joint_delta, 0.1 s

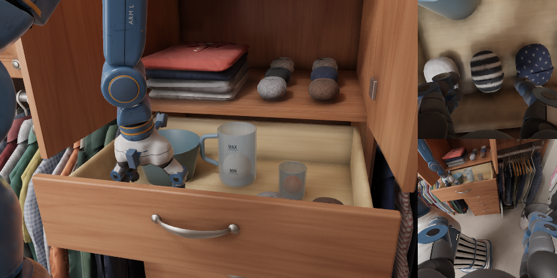R joints -2 29 -6 101 46 69 -18, 457 -42 345, -11 87 -48, 97 -2 -25, 115, tips 0 -72 116, 15 70 117, -15 70 117. L joints 47 22 -43 137 124 15 -29, 56 522 98, 2 24 -97, 100 -7 0, 82, tips 0 53 116, 16 -51 118, -16 -51 118. Torso joints 456. Camera 354 -83 457, -27 88 -38, 96 27 -4

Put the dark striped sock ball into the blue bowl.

L495570486488545557482501t500500500i500500500m500500500
